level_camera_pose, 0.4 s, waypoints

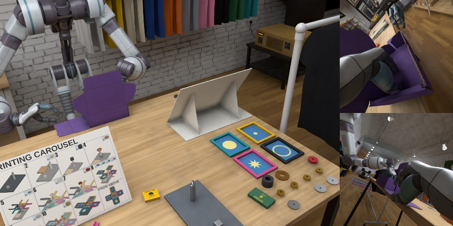R -657 868 1432, 83 52 22, 52 -85 5, 30, tips 22 32 153, 30 83 155, 6 84 155. L -350 883 1480, 10 99 -14, 79 1 61, 35, tips 21 -30 153, 29 -84 153, 6 -87 155. Base. Camera 907, -2 52 85, 100 4 0
R336717608583552522552415505030t500500500i500500500m500500500 L412721620510599486579501561035t500500500i500500500m500500500 B500500500

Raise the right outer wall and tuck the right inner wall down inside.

R336717607582552523552415505031 L413725620511599488579499561041t501502501i502492503
